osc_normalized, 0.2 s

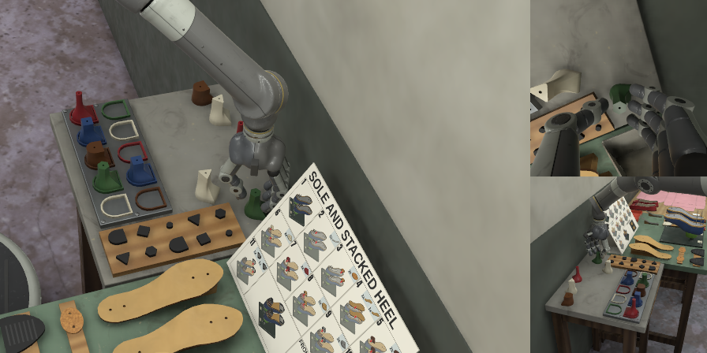R 775 -204 64, 7 -2 -100, 96 -29 8, 32, tips 0 -29 176, 30 26 178, 0 26 178, -30 26 178. Base. Camera 401 -1342 1437, 22 64 -74, 97 -20 12

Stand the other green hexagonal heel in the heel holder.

[-0.001, 0.000, -0.004, 0.000, 0.000, 0.000, 0.69, 0.000, 0.042, 0.000, 0.000, -0.030, 0.000, 0.000, -0.035, 0.000, 0.000, -0.033, 0.000, 0.000, 0.000, 0.000]
